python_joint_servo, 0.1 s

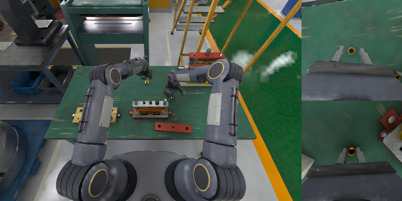R joints 2 65 9 74 -39 49 -15, 573 -142 14, 0 0 -100, -71 71 0, 29. L joints -11 76 2 49 -32 37 15, 725 31 63, 41 -10 -91, -26 -97 -1, 51. Torso joints 584. Base. Head 0 56. Camera 46 -1 766, 56 0 -83, 0 -100 0
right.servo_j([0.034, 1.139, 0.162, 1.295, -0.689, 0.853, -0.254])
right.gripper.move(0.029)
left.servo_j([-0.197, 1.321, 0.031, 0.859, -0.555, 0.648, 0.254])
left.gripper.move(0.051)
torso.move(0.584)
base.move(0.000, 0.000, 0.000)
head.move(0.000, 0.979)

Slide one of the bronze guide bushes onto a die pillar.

right.servo_j([0.032, 1.123, 0.165, 1.301, -0.684, 0.863, -0.256])
right.gripper.move(0.001)
